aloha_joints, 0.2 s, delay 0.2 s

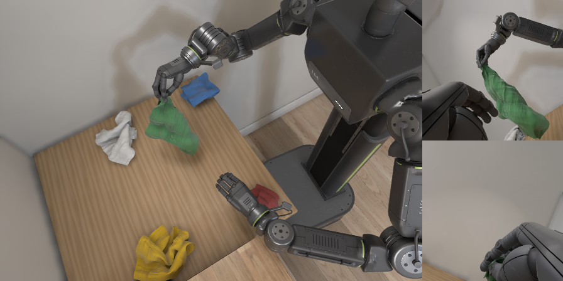R joints 30 32 -14 130 27 -70 42, 547 -152 1175, 53 39 -75, 82 -3 57, 0, tips 10 47 99, 19 42 104, 2 49 106, -11 41 102, -23 43 92. L joints 19 47 -35 105 131 -38 -79, 465 86 1000, 20 -74 -65, -25 60 -76, 40, tips 12 -13 105, 17 -66 106, 3 -66 105, -11 -66 102, -23 -68 92. Torso joints 792. Base. Camera 567 368 1802, -11 -48 -87, -92 38 -9
[0.324, 0.825, -0.607, 1.836, 2.278, -0.662, -1.372, 0.49, 0.012, -0.013, 0.105, 0.017, -0.066, 0.106, 0.003, -0.066, 0.105, -0.011, -0.066, 0.102, -0.023, -0.068, 0.092, 0.526, 0.565, -0.249, 2.277, 0.475, -1.228, 0.740, 0.00, 0.010, 0.047, 0.099, 0.019, 0.042, 0.104, 0.002, 0.049, 0.106, -0.011, 0.041, 0.102, -0.023, 0.043, 0.092, 0.792, 0.000, 0.000, 0.000]

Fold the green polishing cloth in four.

[0.318, 0.815, -0.599, 1.834, 2.285, -0.669, -1.384, 0.49, 0.013, -0.013, 0.105, 0.017, -0.066, 0.106, 0.003, -0.065, 0.105, -0.011, -0.066, 0.102, -0.023, -0.068, 0.092, 0.482, 0.592, -0.206, 2.334, 0.486, -1.238, 0.761, 0.00, 0.017, 0.067, 0.085, 0.016, 0.027, 0.096, 0.004, 0.037, 0.100, -0.011, 0.041, 0.102, -0.023, 0.042, 0.092, 0.792, 0.000, 0.000, 0.000]
